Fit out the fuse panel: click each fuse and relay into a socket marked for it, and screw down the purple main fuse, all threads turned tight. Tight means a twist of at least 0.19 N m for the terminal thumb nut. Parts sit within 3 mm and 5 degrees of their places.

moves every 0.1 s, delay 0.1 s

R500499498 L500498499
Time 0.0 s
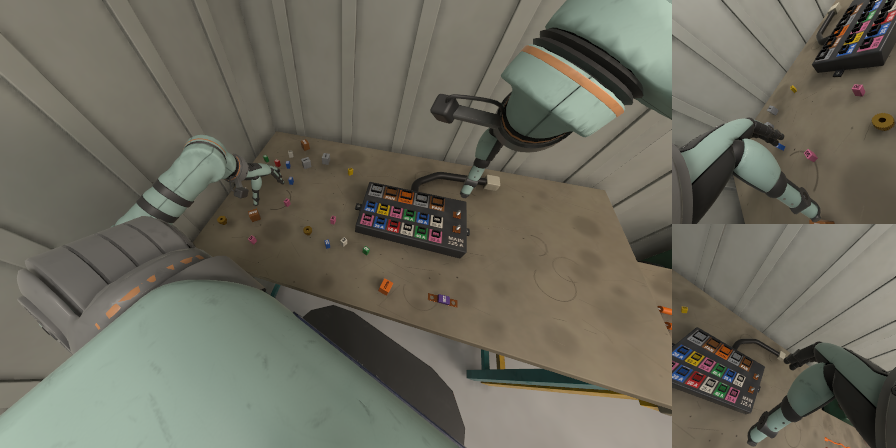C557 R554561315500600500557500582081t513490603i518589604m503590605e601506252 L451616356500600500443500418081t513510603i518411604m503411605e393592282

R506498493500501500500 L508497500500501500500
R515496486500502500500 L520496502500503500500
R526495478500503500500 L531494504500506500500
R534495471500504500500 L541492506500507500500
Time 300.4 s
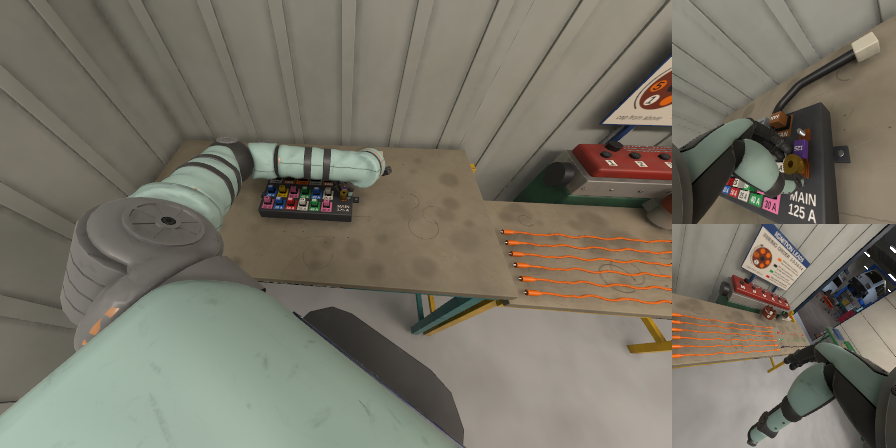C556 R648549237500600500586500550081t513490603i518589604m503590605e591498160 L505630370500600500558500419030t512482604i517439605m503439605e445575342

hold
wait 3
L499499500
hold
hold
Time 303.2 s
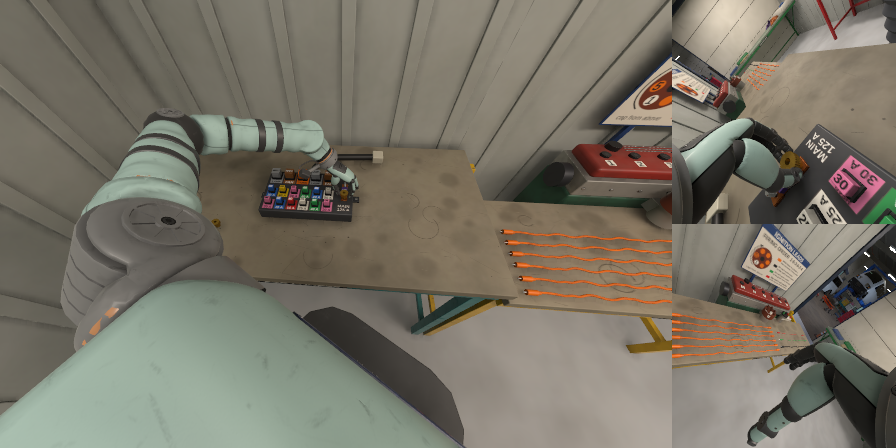C556 R648549237500600500586500550081t513490603i518589604m503590605e592498160 L505631370499600501404499527018t514475604i518444605m503445605e428561341

L500497499500550500500
L500497499500551501500
L500497498500551501500t499487496m501505498
L500498498500550501500
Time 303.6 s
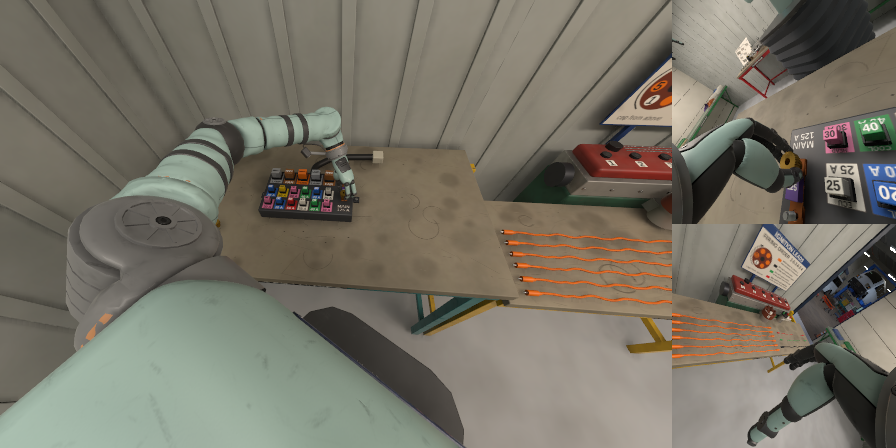C556 R648549237500600500587500550081t513490603i518589604m503590605e591498160 L505631370500600500450500587018t514475604i518444605m503445605e445567344

L500497499500550501500
L499497499500551501500
L499497499500551501500
L499497499500550501500e519496498
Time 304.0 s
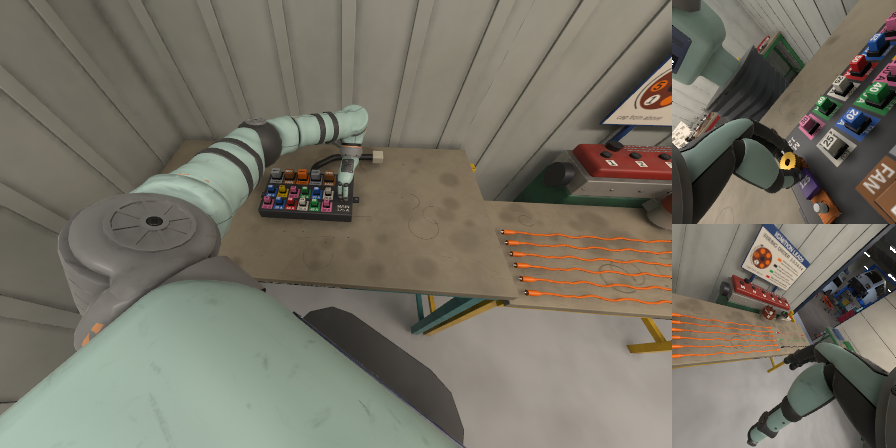C556 R648549237500600500587500550081t513490603i518589604m503590605e591498160 L505631370501600500524500597018t513476604i518445605m503445605e463567345

L499497498501543500500
L499497499501533500500
L499497499500519501500
hold
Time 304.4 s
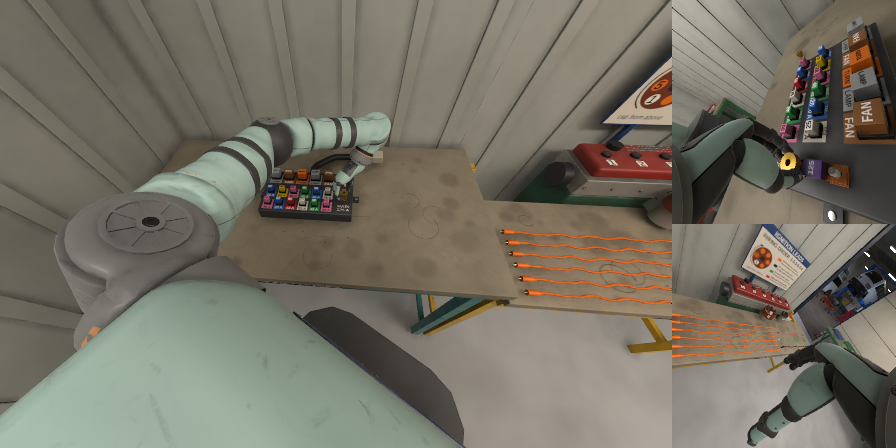C556 R648549236500600500586500550081t513490603i518589604m503590605e591498160 L505631370501600500578499563018t513476604i518445605m503446605e467567344

hold
L499496499t500488496i499508497m500503498
L499495499500498499500t500495499i500503499m500501499
L499496499500487499500t500501500i500499500m500499500
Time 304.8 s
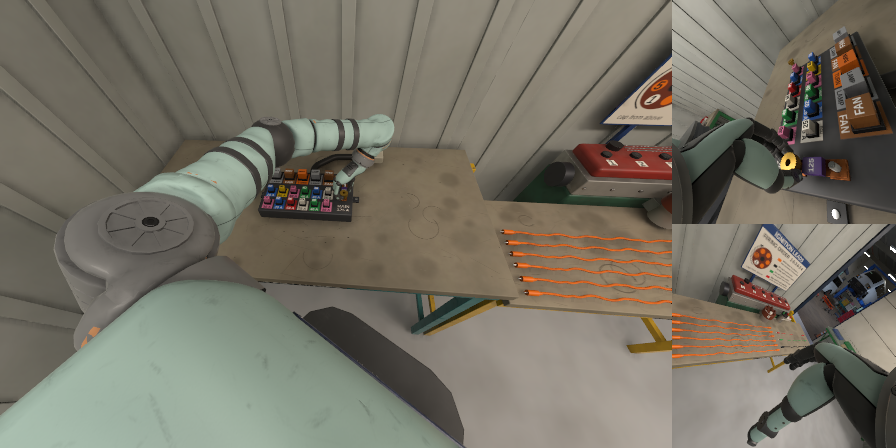C556 R648549236500600500586500550081t513490603i518589604m503590605e591498160 L505631370500600500581500558019t513476604i518445605m503445605e468567344

L499496499500474500500t500501500i500499500m500499500
L499497499500463500500t500502500i500498500m500498500
L499498499500454500500t501502500i500498500m500498500
L499499500500451500500t501504500i500497500m500496500
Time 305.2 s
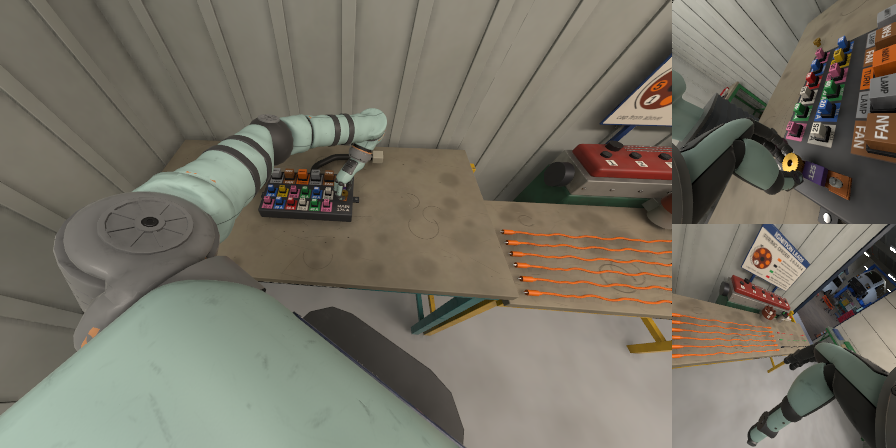C556 R648549237500600500586500550081t513490603i518589604m503590605e591498160 L505630370500600500555500584023t512479605i518443605m503444605e467566345

L498499500500450500500i500498500m500497500
L498499499500450500500t500502500
L498499499500450499500m500499500
L498499499500450499500
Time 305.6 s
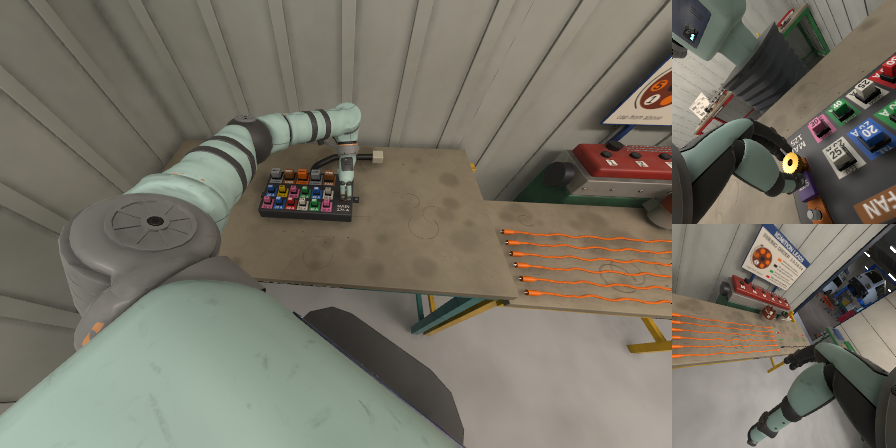C556 R648549237500600500586500550081t513490603i518589604m503590605e591498160 L505630370499600501481499598029t513482605i518440605m503440605e454566345

L499498499500450499500e455494494
L499498499500450499500i499499500
L499499499500450499500
L499499499500450499500
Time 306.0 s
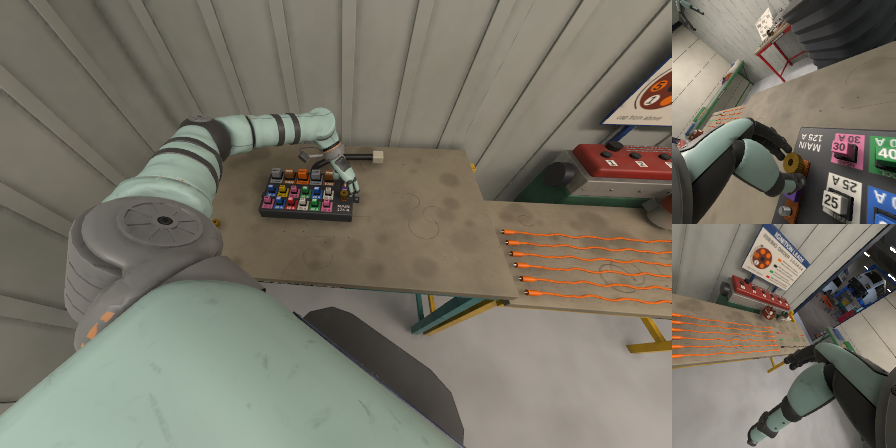C556 R648549237500600500586500550081t513490603i518589604m503590605e592498160 L505630370499600500418499557030t513482605i518440605m503440605e435564342

L499499499501451500500
L499499498501457500500
L500499498500463499500
L501499497499464499500
